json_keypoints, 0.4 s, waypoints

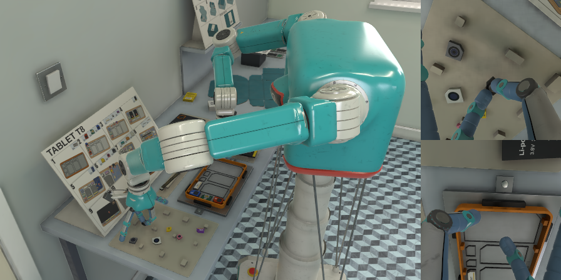R 309 -77 62, 0 1 -100, -52 85 1, 34, tips 0 -24 123, 96 0 109, 0 23 123, -97 0 108. L 503 250 36, 0 0 -100, 88 -48 0, 3, tips 0 10 122, 87 0 116, 0 -7 122, -88 0 115. Base. Camera 195 958 837, 13 -81 -57, -99 -15 -1
{"right": {"points": [308.4, -78.2, 182.2, 322.9, -100.2, 62.0, 294.7, -54.2, 62.3], "thumb": [0.0, -24.0, 123.0], "index": [95.9, 0.0, 108.8], "middle": [0.0, 23.4, 123.0], "ring": [-96.6, 0.0, 108.3]}, "left": {"points": [503.0, 250.4, 155.8, 513.0, 244.5, 35.8, 492.4, 255.7, 35.8], "thumb": [0.0, 9.6, 122.5], "index": [87.2, 0.0, 115.6], "middle": [0.0, -7.3, 121.8], "ring": [-88.1, 0.0, 115.4]}, "base": [0.0, 0.0, 0.000]}

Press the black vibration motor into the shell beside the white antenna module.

{"right": {"points": [259.3, -167.9, 180.5, 283.8, -180.0, 60.6, 235.2, -155.6, 60.5], "thumb": [0.0, -24.2, 123.0], "index": [95.3, 0.0, 109.3], "middle": [0.0, 24.2, 123.1], "ring": [-96.6, 0.0, 108.5]}, "left": {"points": [474.5, 199.5, 178.4, 477.9, 190.4, 58.4, 469.7, 208.6, 58.4], "thumb": [0.0, 2.7, 118.2], "index": [79.6, 0.0, 119.6], "middle": [0.0, 3.0, 116.0], "ring": [-82.2, 0.0, 119.2]}, "base": [0.0, 0.0, -0.001]}
